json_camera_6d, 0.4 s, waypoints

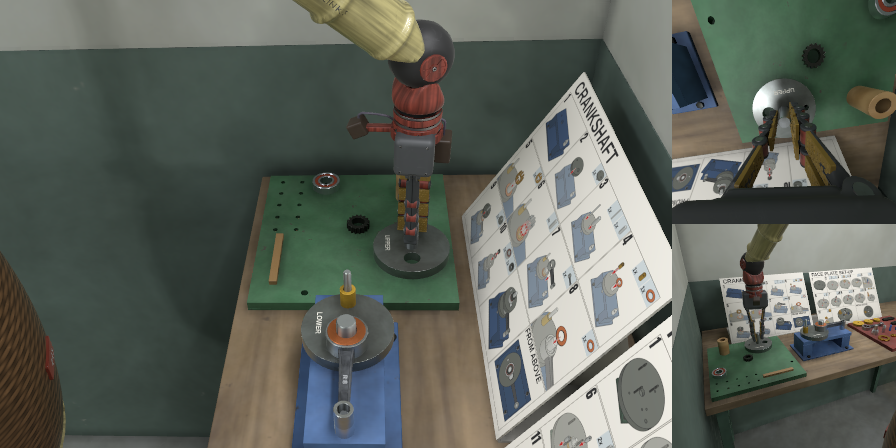R 113 3 1037, 3 76 65, 17 -64 75, 18. Camera 743, -4 -77 -64
{"arm": {"position": [0.113, 0.003, 1.037], "rotation": [-0.986, -0.085, 0.147, 0.167, -0.641, 0.749], "gripper": 0.018}}

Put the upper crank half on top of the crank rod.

{"arm": {"position": [0.070, -0.042, 0.894], "rotation": [-0.985, -0.085, 0.147, 0.167, -0.641, 0.749], "gripper": 0.009}}
